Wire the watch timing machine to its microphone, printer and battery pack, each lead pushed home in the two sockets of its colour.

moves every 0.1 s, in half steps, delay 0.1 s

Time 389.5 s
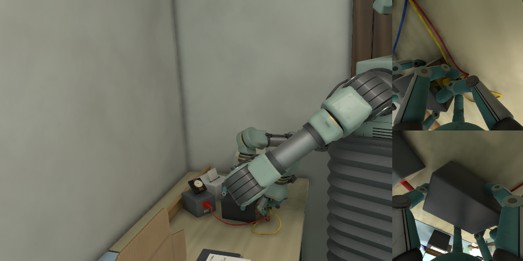C514 R530642540478596483588512454107t500439647i554532647m447531647e614589556 L555648529480593532588531464018t500472600i507500630m485495633e527587453

R513496503 L482498510504498509500t500501498
L484498510504498507500t500501498
Ri453475489m549480489 Li490499495
Lm506497500
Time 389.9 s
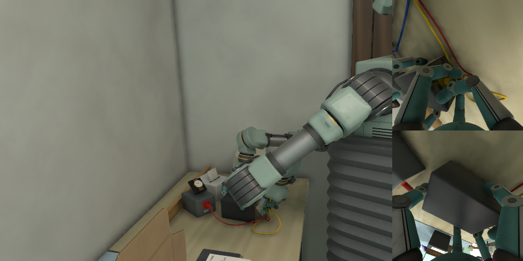C514 R530642540478596483588512454107t500437647i554530647m447529647e614589556 L553648530477591533587535465017t500473598i507504629m485498631e528588453

Ri454474489m545476489 L491494504501500504500
R514496497 Lt500499501
Lt500499502i490498495m506496500
Li490498494
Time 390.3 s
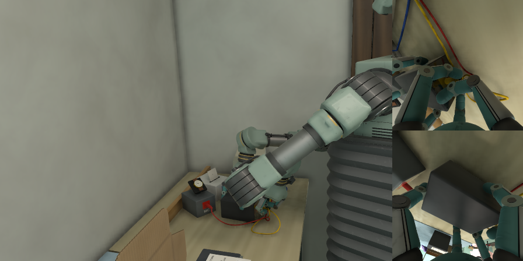C514 R530642541479596483588511453107t500436646i554530647m446528647e614589556 L553648531476591533587536465018t500473599i506505629m484499631e528588453

Li490498494
L496496501t500500498i490498494
Lt500501498i491498496
Li491498497m507498498
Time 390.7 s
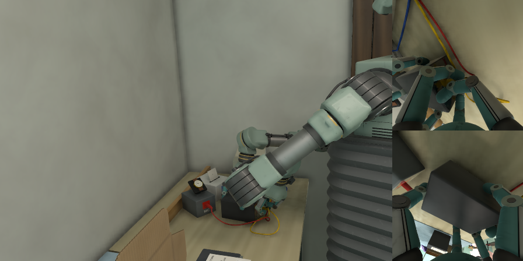C514 R531642540479596483588511453107t500436646i553530647m446527647e614590556 L552649531476591534587536465018t500472599i503506625m483497634e528588453

Ri456474489m547478489 L496494501m506498498
Li491498497m506497499
Lt500499500i491498496
Lt500499501i491498496
L492494502t500499502i491498496
R513496501m548479489 L485494505m506498498
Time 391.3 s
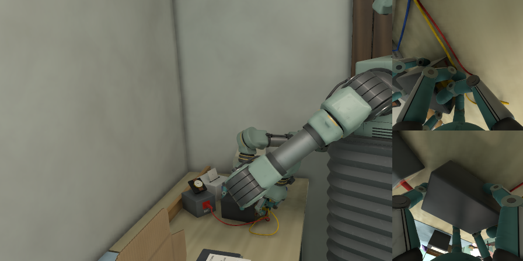C514 R531642540478596483588511453107t500437646i553530647m445527647e614590556 L552649531476591534587536465019t500473599i499507624m482496635e528588454

R515496503 L477494509i491498495m506498498
L473494510t500501498i491498495m506497499e488482501
R515496501i456475489m547478489 L473494510t500502499
Lt500503500i491498495
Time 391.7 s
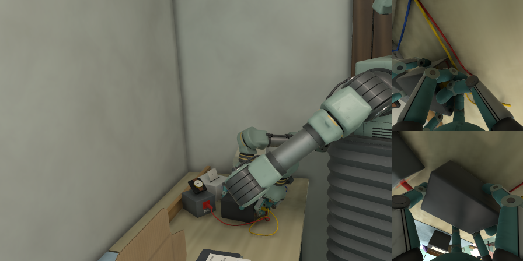C514 R531642540478596483587511453107t500436646i552530647m445526647e614590556 L551649532476591534587535465020t500473599i496509622m483496635e528588454

Lt500503500i491498496
Lt500502499i491498495
R516496497 Lt500500497
Lt500498499i491498494
